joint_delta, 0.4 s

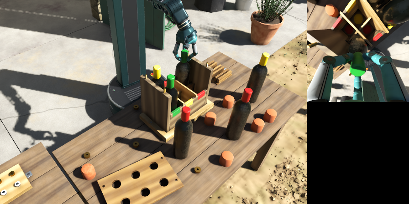R joints 13 43 63 24 -73 142, 653 -82 282, 0 0 -100, -91 -42 0, 28, tips 0 -22 152, 19 11 152, -19 11 153. Torso joints 788. Base. Camera 1454 -752 1037, -59 37 -72, 53 85 0

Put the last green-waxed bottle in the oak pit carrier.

R500500514498489506484t500525487i471484481m531482479 B500500500
